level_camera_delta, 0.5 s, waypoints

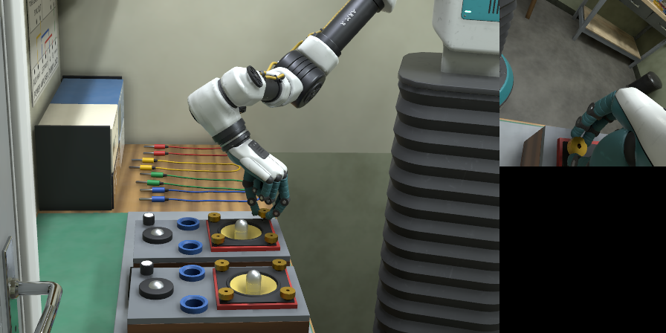R 50 558 1330, 0 100 0, 95 0 -31, 14, tips 14 31 124, 23 60 125, 6 59 125, -10 43 56, -22 42 51. Base. Camera 697, 1 34 94, 100 -4 0

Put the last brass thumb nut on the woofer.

R501506500500501501486t501513497i499491497m500495497r500500500l501499501
